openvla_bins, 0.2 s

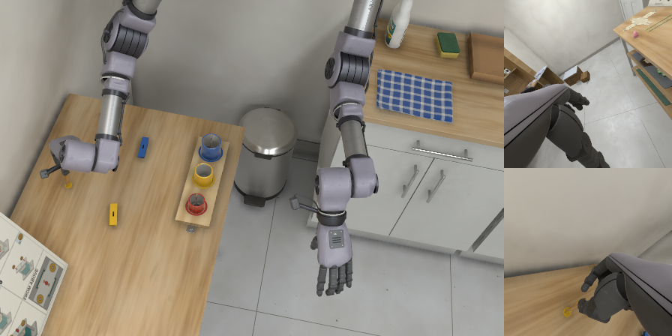R -515 -3 1617, -18 53 83, -47 -79 40, 5, tips 15 31 124, 22 59 125, 5 44 74, -11 40 66, -27 38 59. L 157 234 1391, -10 58 81, -15 -82 56, 96, tips 15 12 123, 26 -105 124, 5 -106 125, -16 -106 122, -40 -102 103. Base. Camera 1452, 10 -57 -81

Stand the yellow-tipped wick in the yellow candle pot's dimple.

127 133 135 128 129 129 0 129 136 126 128 120 125 128 128 126 128 128 125 128 128 127 128 128 128 128 128 128 255 128 128 128 128 128 128 128 128 128 128 128 128 128 128 128 128 128 128
